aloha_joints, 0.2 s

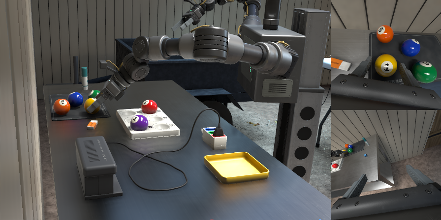R joints 26 123 2 140 -34 12 -33, 414 -352 232, 71 34 -61, 30 -94 -17, 110. L joints 109 41 -116 88 -46 -19 -45, 742 341 34, 72 1 -69, 1 -100 0, 76. Torso joints 558. Base. Camera 530 1714 470, -3 -95 -31, -100 2 3
[1.910, 0.714, -2.020, 1.536, -0.801, -0.333, -0.788, 0.69, 0.448, 2.144, 0.041, 2.439, -0.600, 0.217, -0.583, 1.00, 0.558, 0.000, 0.000, 0.000]

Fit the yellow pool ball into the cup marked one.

[1.911, 0.713, -2.019, 1.534, -0.803, -0.331, -0.789, 0.32, 0.448, 2.144, 0.040, 2.439, -0.600, 0.217, -0.584, 1.00, 0.558, 0.000, 0.000, 0.000]
